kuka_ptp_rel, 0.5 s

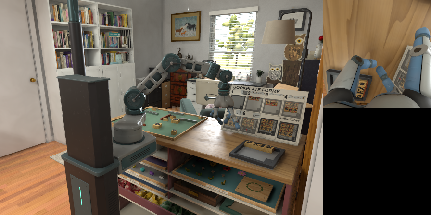R joints -29 83 39 73 -3 66 -16, 505 -302 96, 5 -3 -100, 83 -56 6, 4, tips 0 -14 155, 121 0 141, 0 9 153, -121 0 141. Torso joints 592. Base. Camera -655 -725 500, 78 57 -26, 59 -81 -1

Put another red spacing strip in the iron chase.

PTP_REL {A1 -16.78, A2 -0.66, A3 -8.04, A4 13.13, A5 3.51, A6 -4.77, A7 32.54}
GRIP(20.8)
